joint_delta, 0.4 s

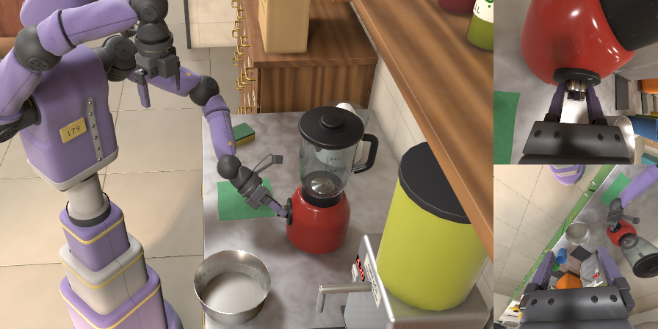R joints 149 -13 -127 45 -20 104 -133, 324 59 1360, 0 0 -100, 0 100 0, 68. L joints 49 49 -81 80 -4 -44 -41, 474 284 946, 79 25 -56, 58 -60 55, 32. Torso joints 499. Camera 1006 -475 1921, -49 57 -66, 76 65 0

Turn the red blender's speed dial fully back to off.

R499500500498500501499500 L498502502501498504504514
